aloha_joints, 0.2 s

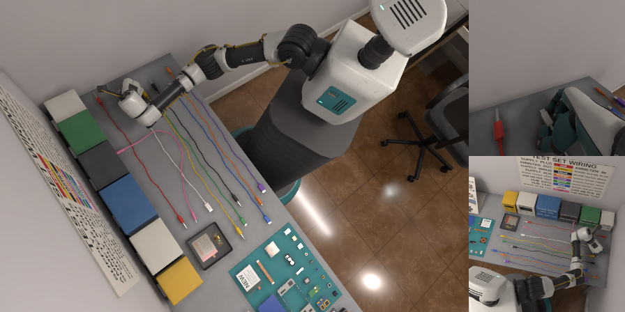R joints 6 46 70 8 -101 155, 270 -689 4, 13 -40 -91, -95 -32 0, 20, tips 17 23 106, 17 72 108, 6 43 74, -10 40 66, -21 39 60. Torso joints 334. Base. Camera 661 -189 1118, -35 1 -94, -48 86 18
[0.103, 0.799, 1.220, 0.143, -1.758, 2.709, 0.21, 0.017, 0.023, 0.106, 0.017, 0.072, 0.108, 0.006, 0.043, 0.074, -0.010, 0.040, 0.066, -0.021, 0.039, 0.060, 0.334, 0.000, 0.000, 0.000]

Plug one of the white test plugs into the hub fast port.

[0.112, 0.777, 1.183, 0.116, -1.726, 2.707, 0.21, 0.017, 0.022, 0.106, 0.017, 0.071, 0.108, 0.006, 0.043, 0.074, -0.010, 0.041, 0.066, -0.021, 0.039, 0.060, 0.335, 0.000, 0.000, 0.000]
